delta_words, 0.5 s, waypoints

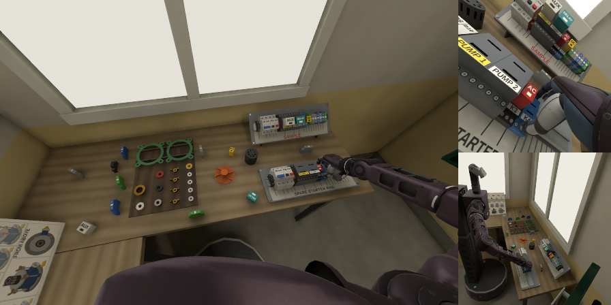R 398 622 336, -3 100 0, -18 -1 98, 31, tips 13 8 104, 12 65 105, 6 37 53, -8 35 47, -18 35 43. Base. Camera 667, 0 83 56, 100 0 0

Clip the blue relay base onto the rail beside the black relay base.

R down 2 near 2 tipaway 0 close 15t500518498i501487498m500500500r500500500l500500500 B500500500
